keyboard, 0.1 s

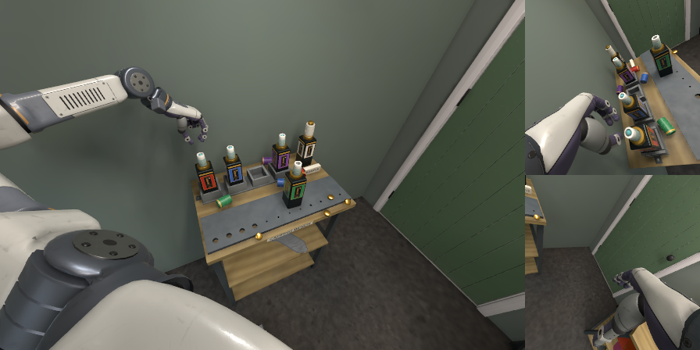R 587 373 -4, 0 100 0, 53 0 85, 96, tips 15 -12 123, 21 106 124, 4 106 125, -13 107 122, -28 104 102. L -227 352 541, 0 100 0, -79 0 -62, 20, tips 15 -29 124, 24 -65 125, 6 -64 125, -9 -40 66, -22 -39 60. Base. Head 32 44. Camera 643, 0 69 72, 100 0 0

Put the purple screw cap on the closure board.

R> r4 L> r3
